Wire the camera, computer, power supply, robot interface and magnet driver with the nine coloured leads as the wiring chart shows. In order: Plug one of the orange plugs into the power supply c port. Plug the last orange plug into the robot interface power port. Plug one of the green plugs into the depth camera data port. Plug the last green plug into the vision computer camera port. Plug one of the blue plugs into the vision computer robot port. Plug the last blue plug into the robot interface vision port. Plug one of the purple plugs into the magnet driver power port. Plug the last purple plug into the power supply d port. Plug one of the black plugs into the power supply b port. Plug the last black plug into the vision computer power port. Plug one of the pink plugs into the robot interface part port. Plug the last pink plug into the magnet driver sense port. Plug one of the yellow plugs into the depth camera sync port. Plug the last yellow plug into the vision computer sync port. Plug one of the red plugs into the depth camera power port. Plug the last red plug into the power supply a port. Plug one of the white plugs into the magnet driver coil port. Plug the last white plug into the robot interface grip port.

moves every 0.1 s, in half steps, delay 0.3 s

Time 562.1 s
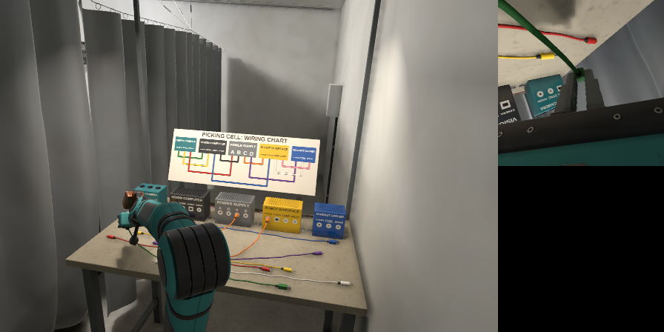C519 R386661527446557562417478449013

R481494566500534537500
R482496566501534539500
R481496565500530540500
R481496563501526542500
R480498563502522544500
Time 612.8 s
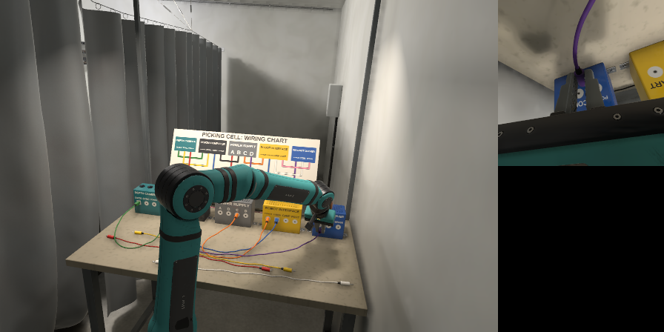C519 R581667537519587546408500538012

R500504516
hold
hold
hold
R500496508
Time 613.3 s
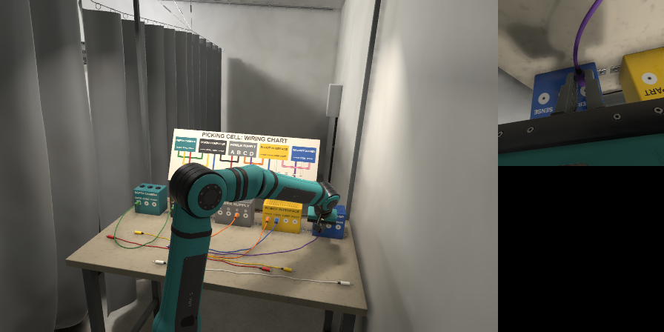C519 R581670544510587549402500520012

R502496518
R503496524
R503496524
R502496520
R502496518
R501496514
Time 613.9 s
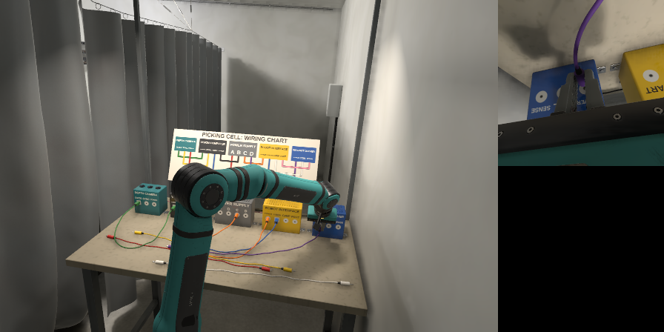C519 R582670547510587549402500520012

R503498516
R503498516
R504498518
R503498516
hold
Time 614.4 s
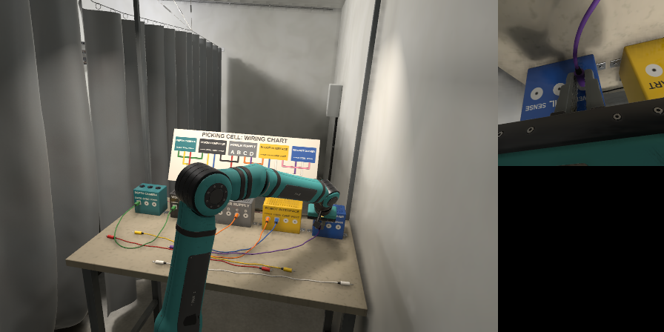C519 R582670550509587548402500520012

R501498506
R500498500
R499498496
R497498495
R497498495
hold
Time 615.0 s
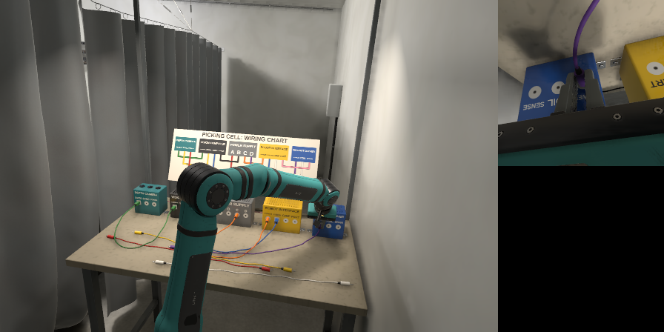C519 R583670551509587548402500520012

hold
R497498496500500500510
hold
hold
hold
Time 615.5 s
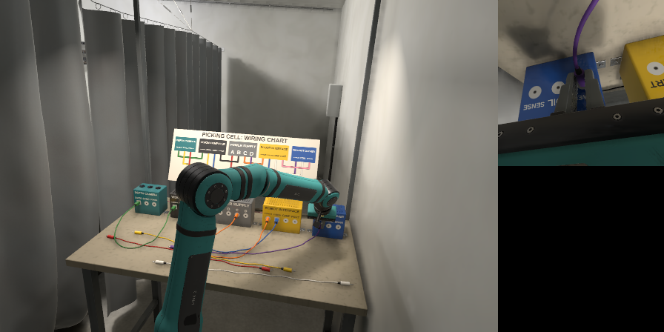C519 R583670551510587549402500520012

R488480492500496500500
R470454482500492500500
R439438472500482500540
R402444468500472500540
R377462470500464500540
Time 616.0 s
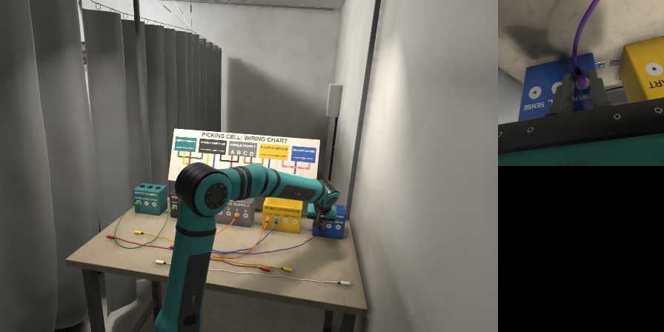C519 R582669550509587549402500519022

R362480473500458500519
R356490474500456500500
R354496476500456502500
R353498474500456502500
R352498475500456502500
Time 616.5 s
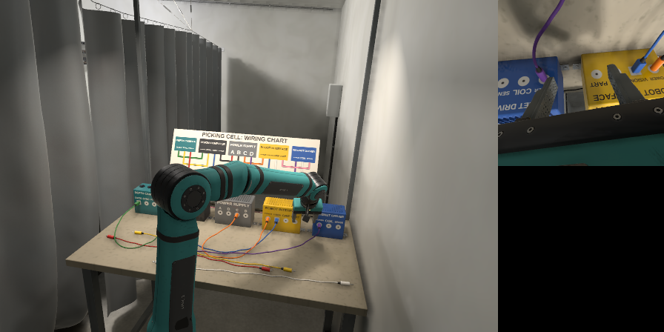C519 R561660545499587550400501498073

R352500476500456502500
R352500474500456502500
R353500473499456502500
R354500474499456502500
R354500473499456502500
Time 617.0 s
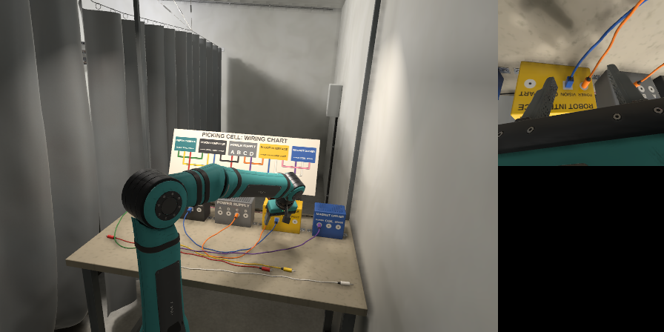C519 R531660540484587547405500467073

R353500474499456502500
R354500474501456503500
R353500473500456503500
R354500471500456503500
R354500471500456500500
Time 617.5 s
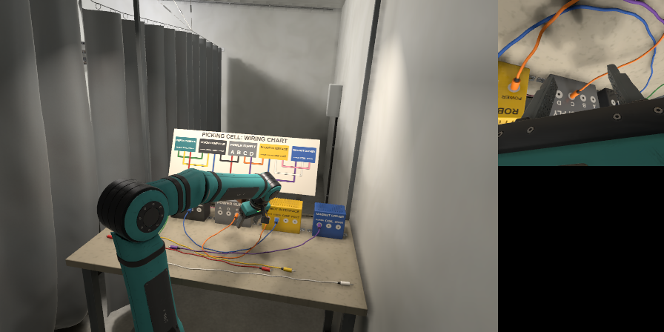C519 R501661535471587540420500440073

R356500473500458500500
R357500473500458503500
R357500471500456503500
R357500471499456503500
R363500472499458503500
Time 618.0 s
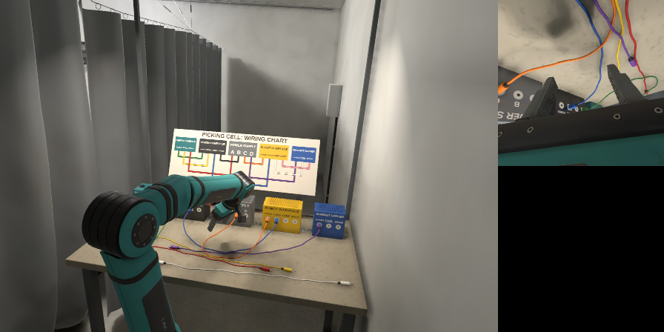C519 R471661530460587529442501419073

R375500474499462503500
R404500481501470502500
R442498487501482502500
hold
hold
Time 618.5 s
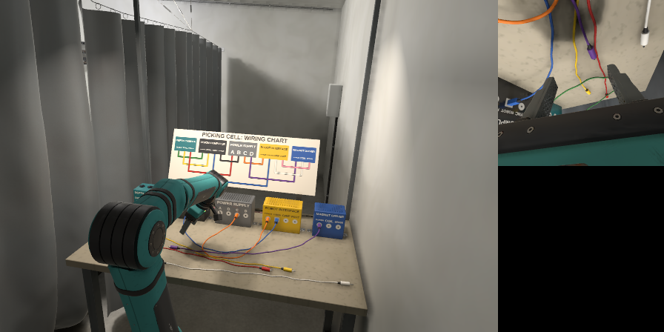C519 R444661524453587516468500405073

hold
hold
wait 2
R501500498
hold
hold
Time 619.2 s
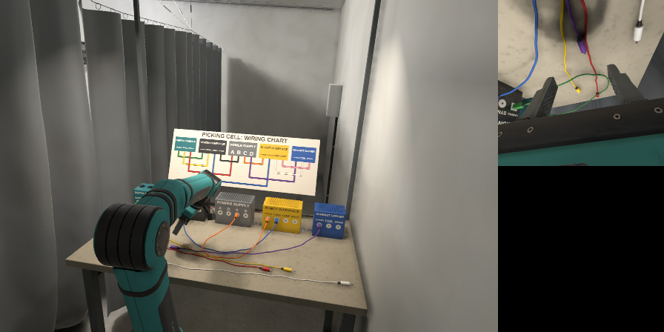C519 R439661523452587514473500404073

hold
R487536498500494500460
R476574496500490500460
R470596496500488500460
R470592497500488500478
R477572499
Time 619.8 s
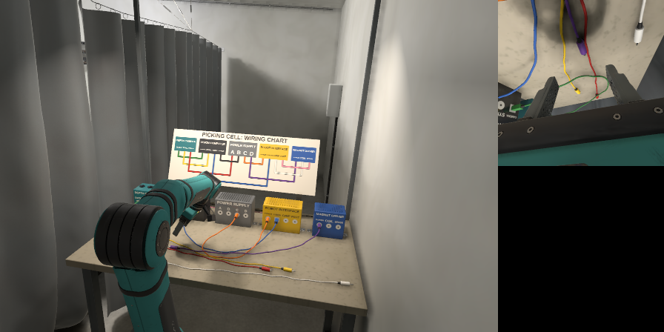C519 R438664523452587513474500403058

R482552500
R490532500
R496514499
hold
R500498498500500500474
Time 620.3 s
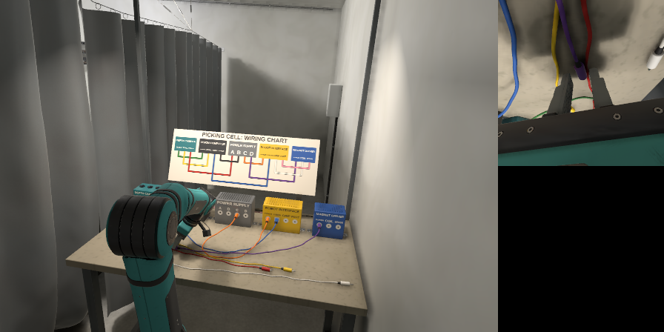C519 R433681523451587510480500402026

R500498498
hold
hold
hold
hold
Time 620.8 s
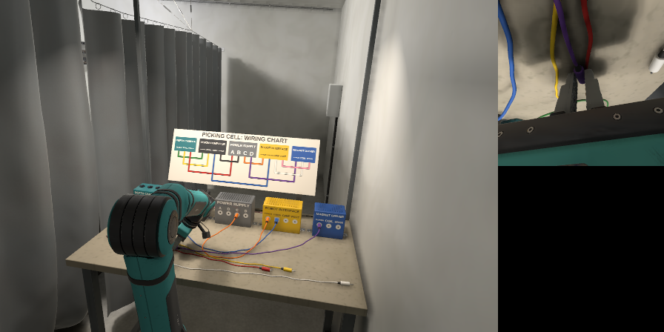C519 R432682523451587510480500402012

R504474499500508500500
R509448502500518500500
R522430510502530500500
R537428518502540500500
R553438526500546500500
R566448530500548500500
R575460533500548500500
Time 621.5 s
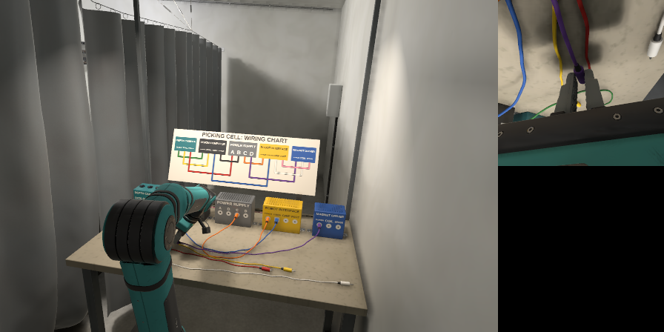C519 R434674524452587515470500405012

R578468534502550499500
R583476536501550497500
R584482536500550497500
R586488535502550499500
R588492535501550499500
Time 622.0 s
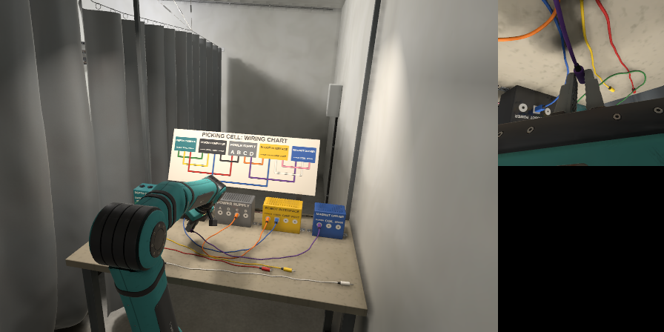C519 R448665531460586530439499421012

R588496534501550499500
R587498535501550498500
R587502535501550498500
R588504535501550498500
R589504537501550498500
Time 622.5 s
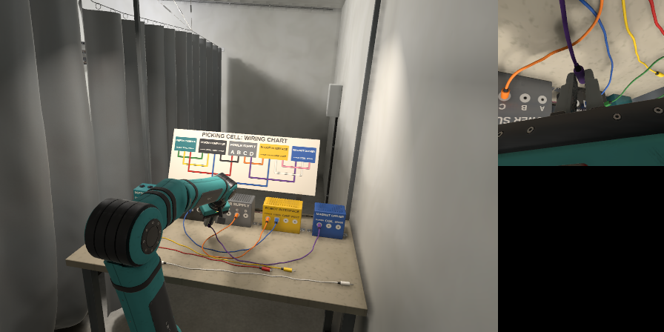C519 R466663539473587542415499447012

R586506537501550498500
R586506540501550498500
R583508541500548498500
R579510546500548498500
R573514551500548498500
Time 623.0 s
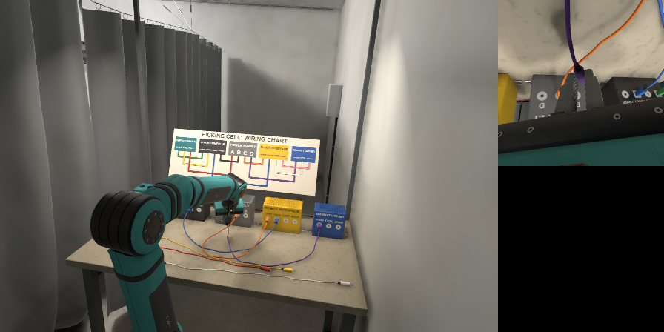C519 R484664546489587549402499480012

R556518558500544498500
R538520559500536498500
R521516542
R510506523
hold
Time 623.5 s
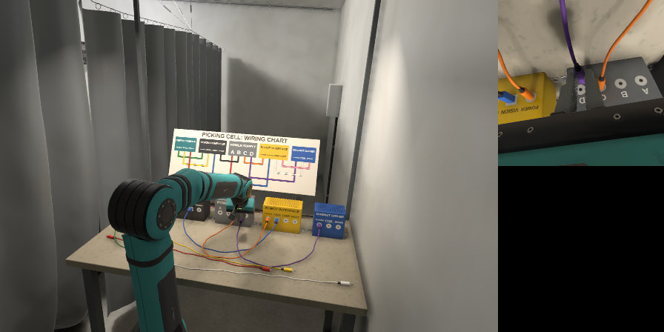C519 R499667557506587549401499513012

hold
hold
R502498510500502500500
R504498518
R505498524
R504498522
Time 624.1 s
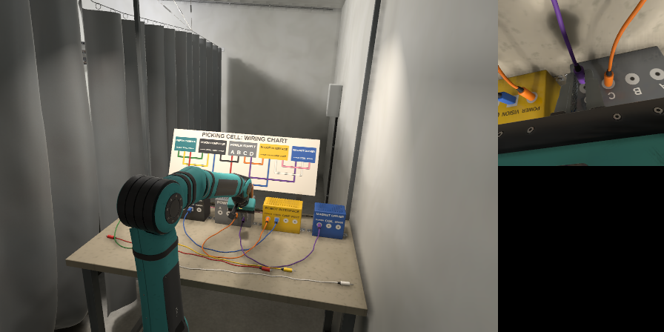C519 R501669561510587549402500520012

R504496520502500500500
R504496518
R503496514
R503498514
R503498516
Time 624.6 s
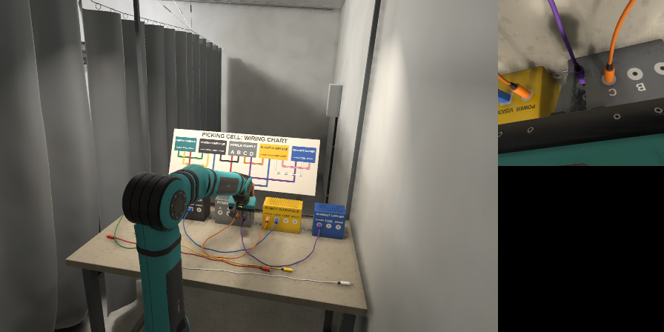C519 R502669566510587549402500520012

R504498520
hold
hold
R501498506
R500498502
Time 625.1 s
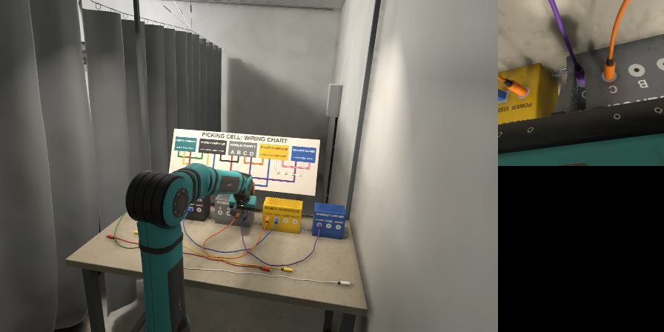C519 R503669568510587548402500520012

R500498498
R499498494
hold
hold
hold
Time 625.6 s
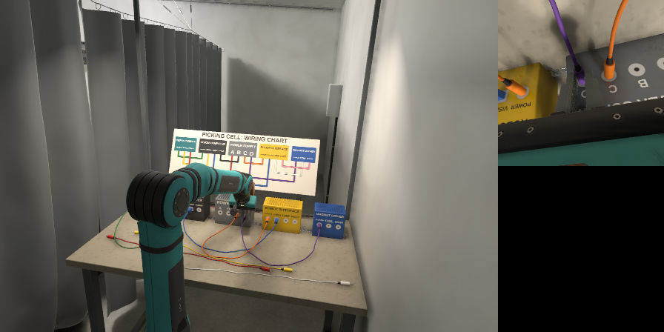C519 R502669568510587548402500520012

R499498496500500500510
hold
hold
hold
R509480492
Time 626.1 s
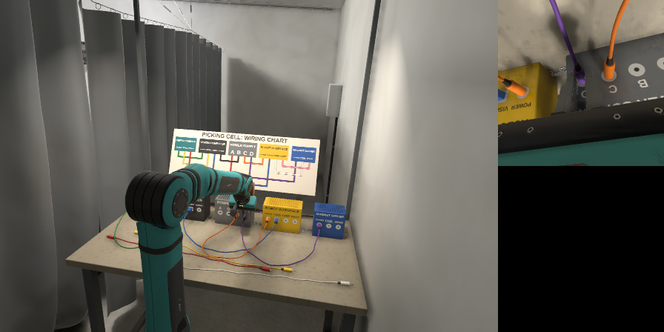C519 R502669568510586549402500520019

R525448481
R553424472498500500504
R583420468
R612430470498502500500
R627440473498502500500
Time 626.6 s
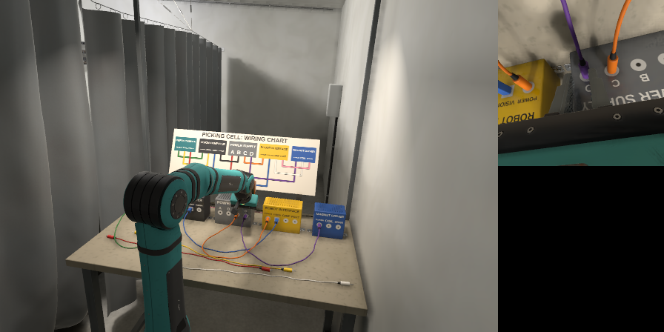C519 R505665566510586549402500520025

R635444474
R636448475
R638450474498502498500
R638454476
R641456480
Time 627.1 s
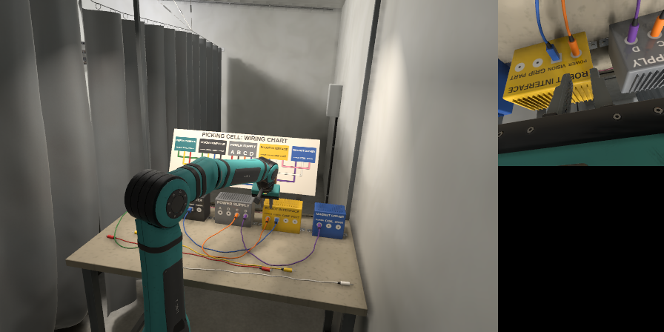C519 R528651560510587548402499521026

R642460485498502498500
R641462491
R642466501498502500500
R638472514498496500500
R636482531500486498500
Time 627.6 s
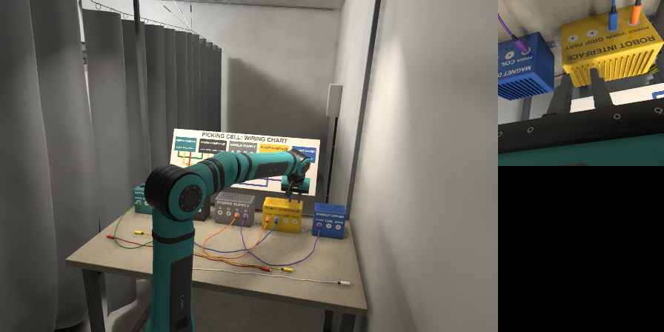C519 R558642557510588547402500522026

R624492550502474498500
R610506572506462499500
R587518591508454499500
R567532606508450499500
R546542615508450500500
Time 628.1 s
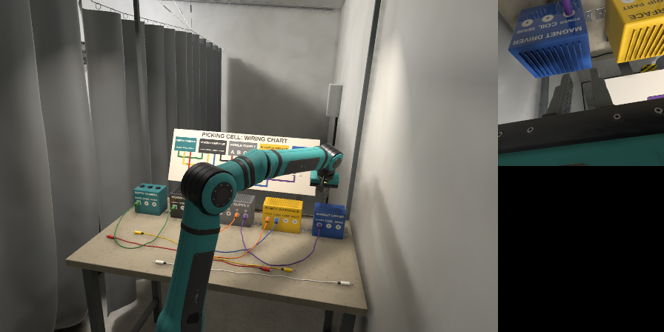C519 R586638562506588547401500513026

R531550615508452500500
R520556607508454501500
R509558593506454501500
R500556574502454500500
R495552555498454499500
